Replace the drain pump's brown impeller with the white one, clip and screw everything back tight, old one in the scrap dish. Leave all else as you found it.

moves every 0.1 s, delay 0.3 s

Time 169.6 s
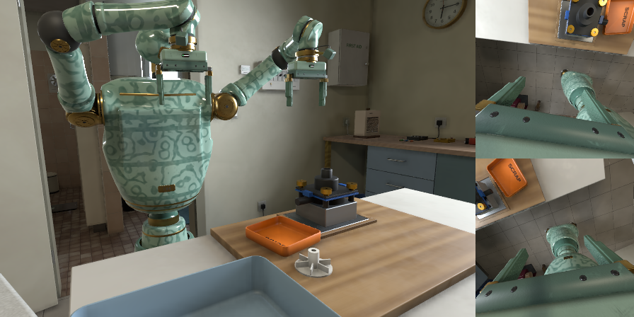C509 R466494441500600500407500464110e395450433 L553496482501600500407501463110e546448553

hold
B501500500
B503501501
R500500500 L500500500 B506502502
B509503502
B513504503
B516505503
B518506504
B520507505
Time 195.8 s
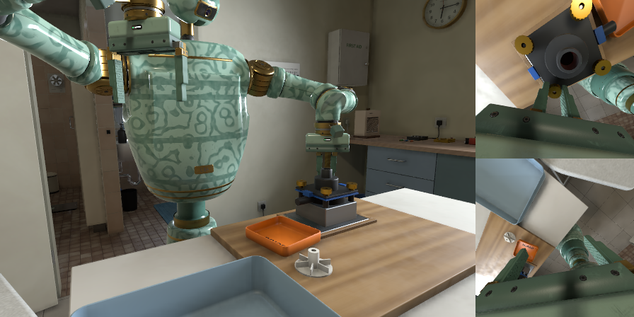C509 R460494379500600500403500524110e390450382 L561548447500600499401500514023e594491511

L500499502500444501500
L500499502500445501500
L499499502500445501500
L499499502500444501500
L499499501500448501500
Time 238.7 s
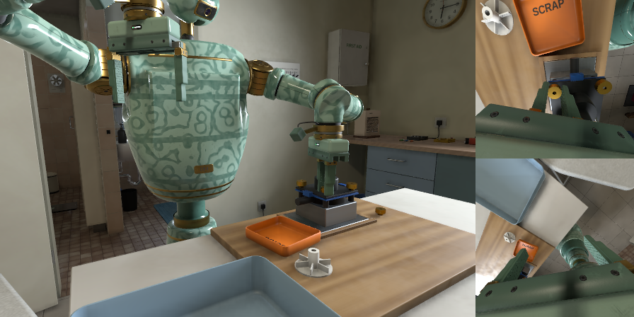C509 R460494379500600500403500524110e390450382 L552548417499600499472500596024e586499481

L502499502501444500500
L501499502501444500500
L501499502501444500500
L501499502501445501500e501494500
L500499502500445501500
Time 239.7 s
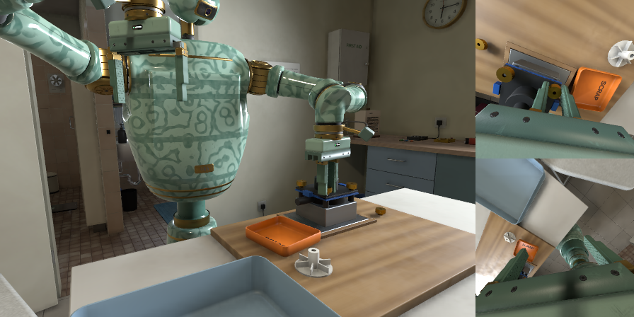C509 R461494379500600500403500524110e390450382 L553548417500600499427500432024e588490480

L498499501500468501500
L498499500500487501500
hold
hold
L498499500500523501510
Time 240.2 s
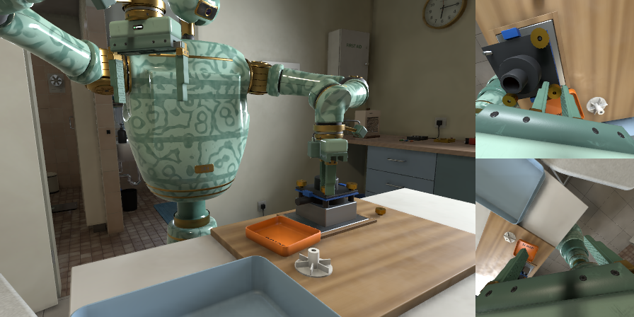C509 R461494379500600500403500524110e390450382 L553548418501600500507500400024e589485479

L498499500500546500506
L498499500500555500500e499511502
L500499500500555500500
L500500501500556500500
L500499501500556500500
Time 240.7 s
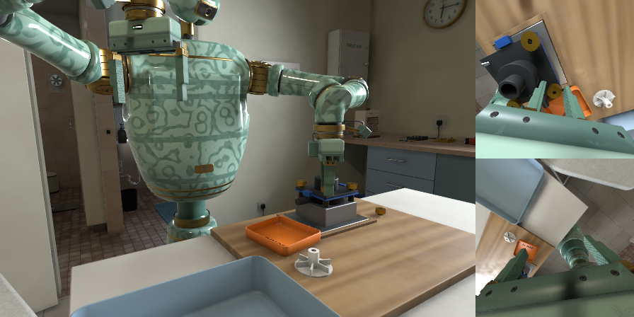C509 R461494379500600500403500524110e390450382 L553548418500600500478500403030e589486479

L500499501500556500500
L499500500500555500500
L500500500499555500500
L500500501499555500500
L500500501500555499500e497511502
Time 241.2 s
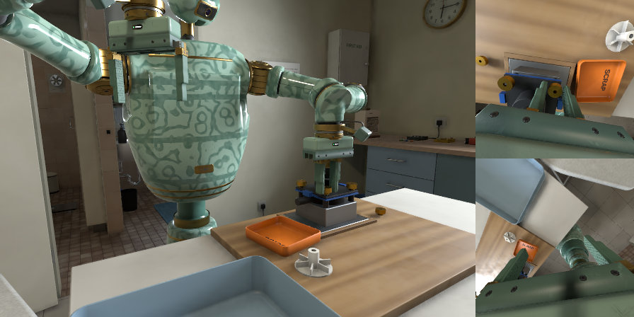C509 R461494379500600500403500524110e390450382 L553547418500600500405500469030e588491480

L500500501500555499500
L500500500500555499500
L500499500499555500500
L500500501499556500500
L500500501499555499500
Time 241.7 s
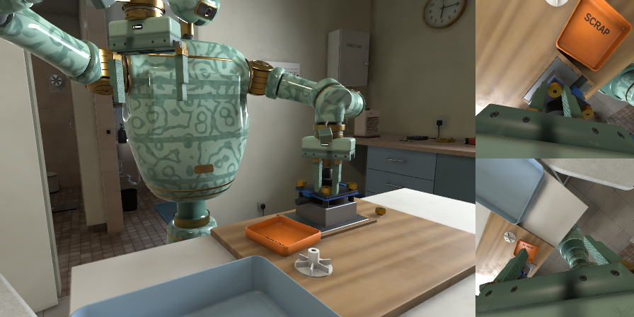C509 R461494379500600500403500524110e390450382 L553548418500600500424500565030e587496481

L500500501500555499500e496511500
L500499500500556499500
L500500500500555500500
L500500501499555500500
L500500501499556500500
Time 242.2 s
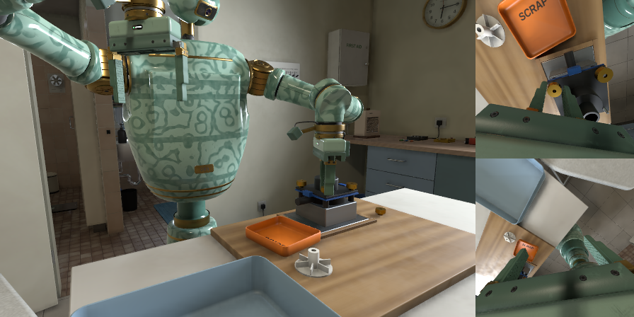C509 R461494379500600500403500524110e390450382 L553548418500600500515500599030e585500481

L500500501500555499500e494512501
L500499500500555499500
L500500500500556500500
L500500501499555500500
L500500501499556500500e493513502
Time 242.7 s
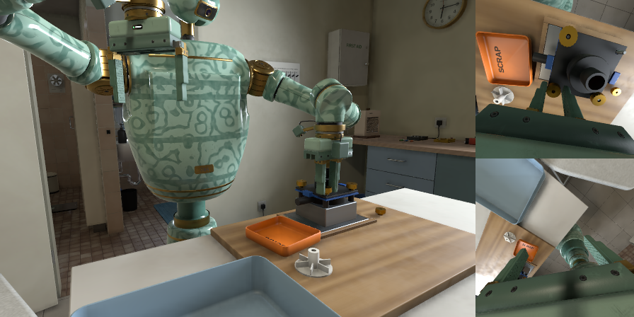C509 R461494379500600500403500524110e390450382 L553548418500600500592500539030e583505482

L500500501500556500500
L500500501500548500487
L500499500500510500500
L500499500500469500500e503495499
L500499500500449500500
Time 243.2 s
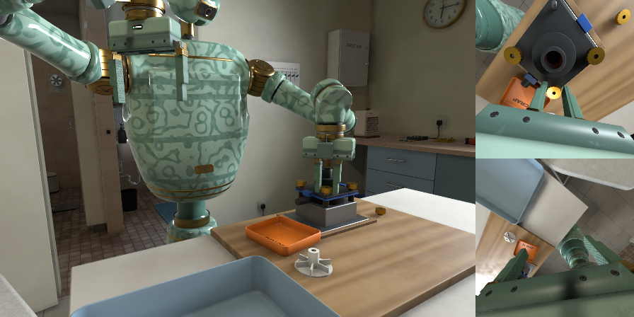C509 R461494379500600500403500524110e390450382 L553548418500600500582500442030e580511482

L500499499500444500492
L500499499500444500500
R500500500 L501499499501444500500
L501499499501444500500e505490499
L502499498500443500500
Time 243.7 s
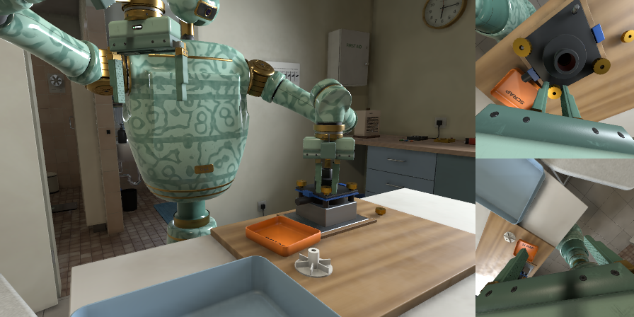C509 R460494380500600500403500524110e390450382 L553548418500600500598500481024e582509482

L502499498500443500500
L503499499500443500500
L503499499500444500500
L503499499500444499500e503492499
L504499500500443499500
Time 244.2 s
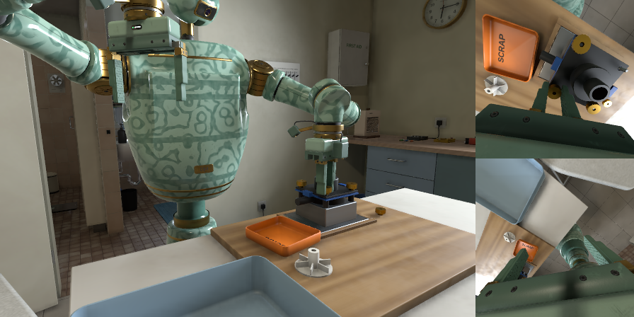C509 R460494380500600500403500524110e389450382 L552548418499600500567500574024e584503481

L504499500501443500500
L504499501501443500500
L504499501501444499500
L503499502501444499500
L503499502501444500500
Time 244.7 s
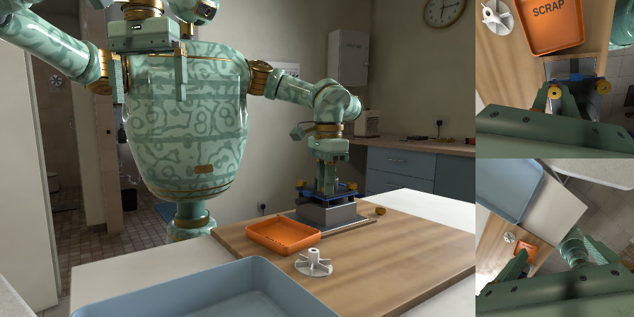C509 R460494379500600500403500524110e389450382 L552548417499600499472500596024e586498481

L503499502501443500500e502493499
L502499503501443500500
L502499503501443500500
L501499503501444501500
L500498503501444501500
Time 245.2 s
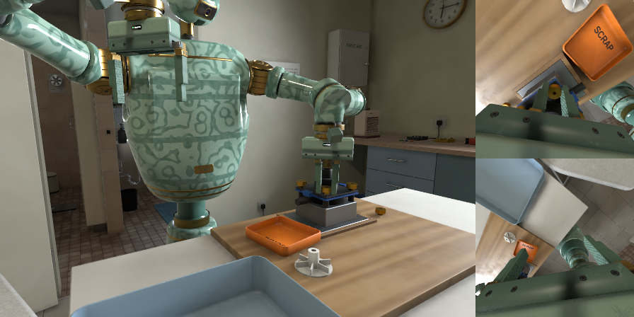C509 R460495379500600500403500524110e390450382 L553548417500600499404500527024e587494480

L500497503501443501500
L500497502500444501500
L499498502500445500500
L499497502500444500500
L499497501500448501500
